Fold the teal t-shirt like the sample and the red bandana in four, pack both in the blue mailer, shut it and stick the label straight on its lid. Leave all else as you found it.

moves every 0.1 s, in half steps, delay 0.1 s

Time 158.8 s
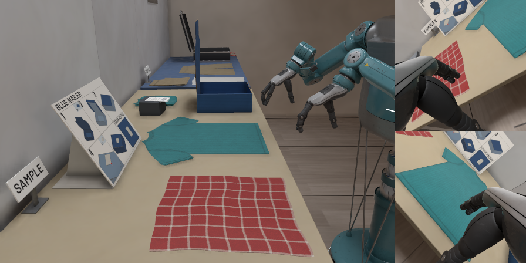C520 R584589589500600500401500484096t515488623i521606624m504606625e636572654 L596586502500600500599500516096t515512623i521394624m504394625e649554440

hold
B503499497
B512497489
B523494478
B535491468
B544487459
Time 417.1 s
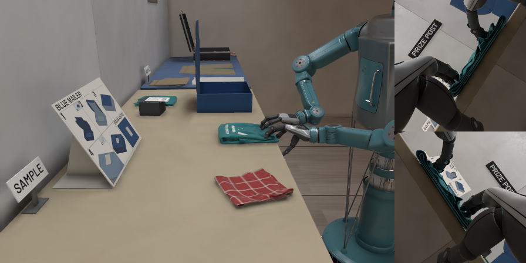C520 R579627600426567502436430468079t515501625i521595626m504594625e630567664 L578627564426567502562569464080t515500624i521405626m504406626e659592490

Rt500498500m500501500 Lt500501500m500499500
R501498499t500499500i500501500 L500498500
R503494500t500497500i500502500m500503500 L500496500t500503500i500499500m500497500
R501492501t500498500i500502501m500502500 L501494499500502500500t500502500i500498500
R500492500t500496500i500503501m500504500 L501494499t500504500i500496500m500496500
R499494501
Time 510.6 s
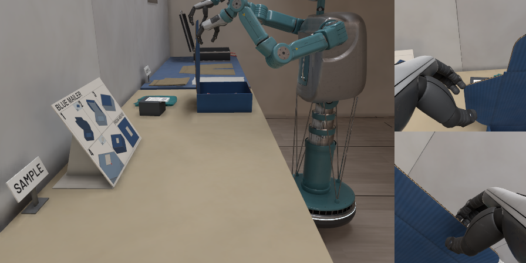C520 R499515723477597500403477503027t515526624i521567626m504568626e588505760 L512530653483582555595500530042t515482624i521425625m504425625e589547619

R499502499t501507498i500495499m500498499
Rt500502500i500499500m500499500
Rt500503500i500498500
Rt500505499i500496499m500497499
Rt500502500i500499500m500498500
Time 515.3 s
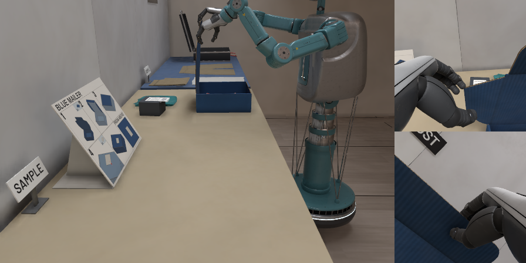C520 R506517723431573503427431503000t516542622i521555624m504556625e588512785 L512530653483582555595500530042t515482624i521425625m504425625e589546619

R514520499502500534500
R514522499501500531500
R511526499501500531500e501528511
R508528500503500530500 L499500499
R507528501503500527500
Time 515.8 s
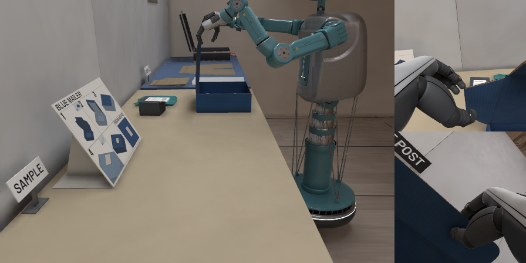C520 R510519723413549503451413503000t516543622i521556624m504556625e589520790 L512530653483582555595500530042t515482624i521425625m504425625e589546619

R506528500501500523500t501512495i500486495m500492496
R503528500502502518500
R500524500503502514500
R496520499502500507500
hold
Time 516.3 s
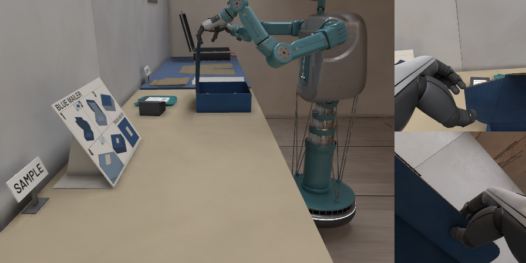C520 R512521723405532503468405502000t516544622i523556625m504557625e589526791 L512530653483582555595500530042t515482624i521425625m504425625e589546619

hold
hold
hold
R499522499503502500500
R501530499504502504500t501510496
R501534499503502508500
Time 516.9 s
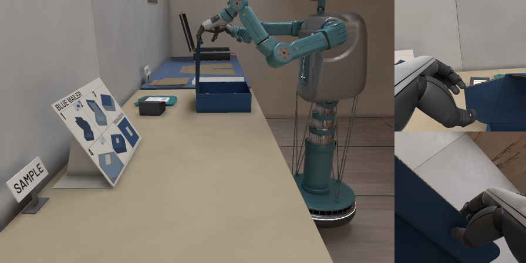C520 R513522723405530503470405502000t516544622i523556625m504557625e589527791 L512530653483582555595500530042t515482624i521425625m504425625e589546619

R499534499502502513500
R499532499502502518500e498522490
R499532499502502521500e498520490
R499532499502500521500
R499532499502500521500
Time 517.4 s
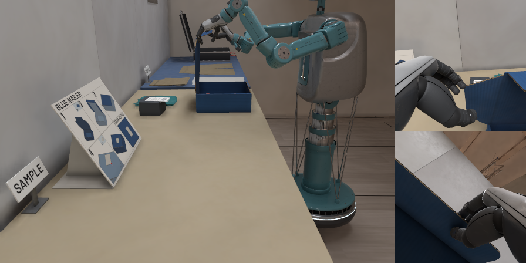C520 R514527723401513504487401501000t516543622i523555625m504556624e588532789 L512530653483582555595500530042t515482624i521425625m504425625e589546619

R497532500502502521500
R496532499502502521500
R493532499502502521500t502512496
R493530499501502523500
R492530500501502523500
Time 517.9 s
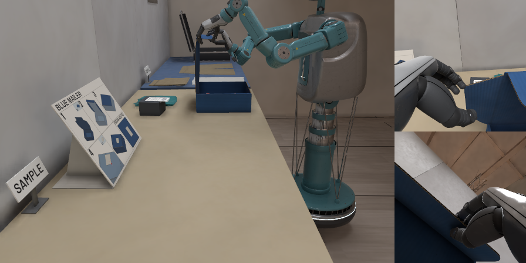C520 R514533723400492504508400500000t516542623i523555625m504555624e588540786 L512530653483582555595500530042t515482624i521425625m504425625e589546619

R490530499502500521500
R489528501502502521500
R489528501502502521500t502513494
R487526499501502523500
R487526499501502523500
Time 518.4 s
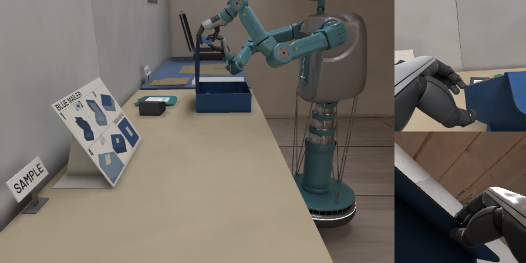C520 R513537723404471504529404499000t516542623i523555625m504555624e588547778 L512530653483582555595500530042t515482624i521425625m504425625e589546619

R487524499501502520500
R487522499501502517500
R487520499501502514500
R490516499501502511500
R493512499500502506500
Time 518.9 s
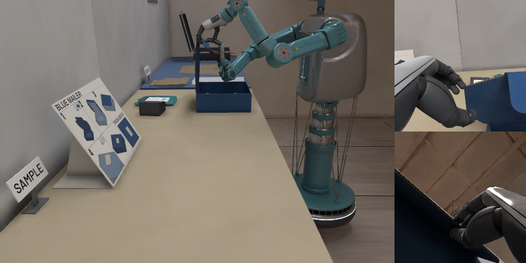C520 R511540723412454504546411498000t516541623i523555625m504555624e590554766 L512530653483582555595500530042t515482624i521425625m504425625e589546619

hold
hold
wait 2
R497506500
R499504499501502496500t502511496i498490496m500495498
R500502500501500493500t501504499i499497499m500498500
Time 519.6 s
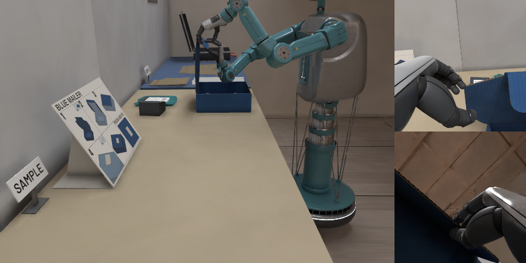C520 R511541723413452504548412498000t516541623i523555625m504555624e590555762 L512530653483582555595500530042t515482624i521425625m504425625e589546619

R501500499501500490500t500499500i500501500m500501500
R503496500501502490500t500499500i501501500m500501500
R503492500501502490500t500500499i500499499m500499499
R504492501501502490500t500499500i500498499m500499499
R504492501498502490500t500497500i500500499m500501499
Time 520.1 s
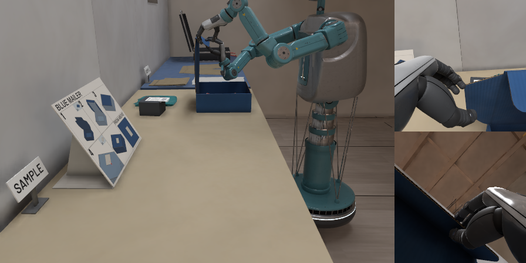C520 R512539722409458503542409498003t516540623i523558625m504558625e589552769 L512530653483582555595500530042t515482624i521425625m504425625e589546619

R503494503498502490500t500492501i500506500m501506499
R504494501501502490500t500495501i499504500m501504500
R504494501502502489500t500491501i499508500m501509500
R506494503499502489500t499495501i498504500m500505500
R506494503499502489500t499491500i498508499m500509499
